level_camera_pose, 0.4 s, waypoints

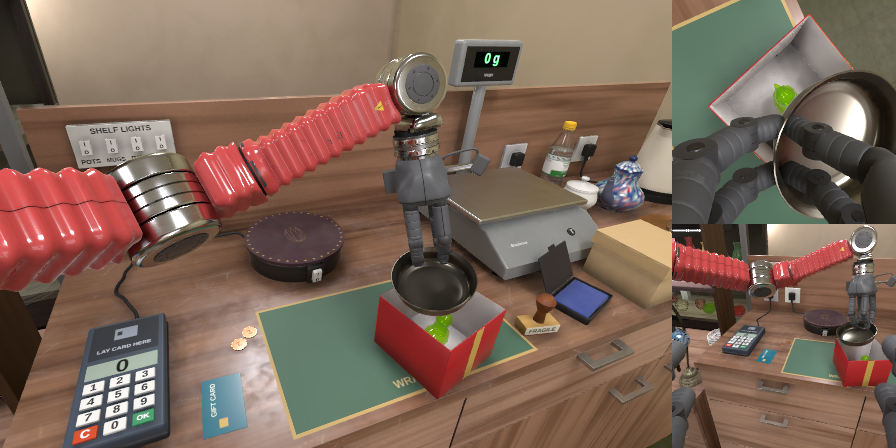R 205 132 -46, -58 17 80, 81 -2 59, 126, tips 18 -74 147, 18 74 147, -18 74 147, -18 -74 147. L 148 303 449, 23 96 -17, -11 -15 -98, 0, tips 18 6 145, 18 -6 146, -18 -7 145, -18 5 146. Camera 462, 2 50 87, 100 -4 0
R551533238442517580581498559126t500500500i500500500m500500500r500500500 L537576362523596483489485402000t500500500i500500500m500500500r500500500

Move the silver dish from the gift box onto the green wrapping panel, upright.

R551533239442517580581498559126 L506578354524594476523470407000t500470479i500542465m500542468r500457463
